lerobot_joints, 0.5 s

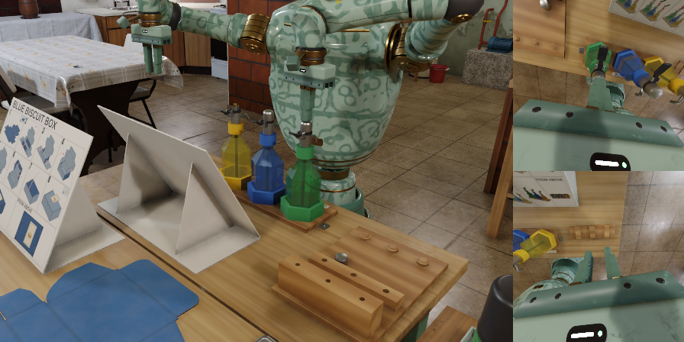R joints 139 81 -105 116 155 -136 87, 391 -407 309, 2 -1 -100, 0 -100 1, 22. L joints 134 29 -111 112 142 -91 90, 433 101 269, 1 -1 -100, -21 -98 0, 0. Torso joints 264. Base. Camera 1355 536 590, -77 -48 -42, -53 85 1
{"right_j1.pos": 138.8, "right_j2.pos": 80.9, "right_j3.pos": -105.4, "right_j4.pos": 115.9, "right_j5.pos": 155.5, "right_j6.pos": -135.9, "right_j7.pos": 87.3, "right_grip.pos": 20, "left_j1.pos": 133.7, "left_j2.pos": 29.1, "left_j3.pos": -110.6, "left_j4.pos": 112.3, "left_j5.pos": 142.3, "left_j6.pos": -91.4, "left_j7.pos": 90.2, "left_grip.pos": 0, "t1.pos": 264.0, "forward.pos": 0.0, "left.pos": 0.0, "turn_left.pos": 0.0}

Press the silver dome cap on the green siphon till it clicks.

{"right_j1.pos": 138.7, "right_j2.pos": 80.5, "right_j3.pos": -105.4, "right_j4.pos": 115.5, "right_j5.pos": 155.4, "right_j6.pos": -135.8, "right_j7.pos": 87.2, "right_grip.pos": 20, "left_j1.pos": 131.7, "left_j2.pos": 29.1, "left_j3.pos": -111.2, "left_j4.pos": 112.6, "left_j5.pos": 139.7, "left_j6.pos": -89.9, "left_j7.pos": 90.1, "left_grip.pos": 0, "t1.pos": 263.0, "forward.pos": 0.1, "left.pos": 0.1, "turn_left.pos": 0.0}
